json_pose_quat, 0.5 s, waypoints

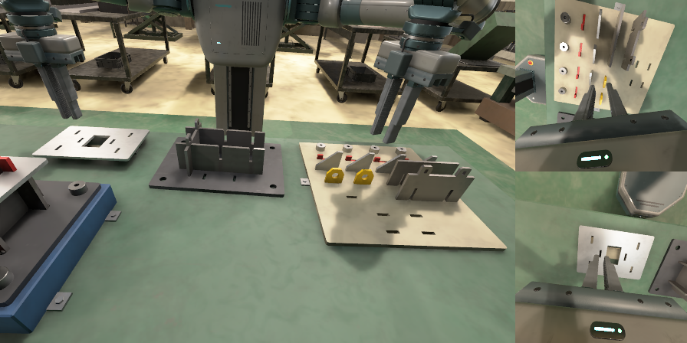R 508 -380 92, 0 0 -100, 1 100 0, 13. L 604 336 128, 0 0 -100, 94 33 0, 28. Camera 1072 51 358, -80 4 -60, 1 100 6
{"right": {"position": [0.508, -0.380, 0.092], "rotation": [0.000, 0.004, 1.000, 0.002], "gripper": 0.013}, "left": {"position": [0.604, 0.336, 0.128], "rotation": [0.001, 0.578, 0.816, -0.002], "gripper": 0.028}}

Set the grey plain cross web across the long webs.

{"right": {"rotation": [0.000, 0.000, 1.000, 0.000]}, "left": {"position": [0.620, 0.450, 0.083], "rotation": [0.000, 0.704, 0.710, -0.001]}}
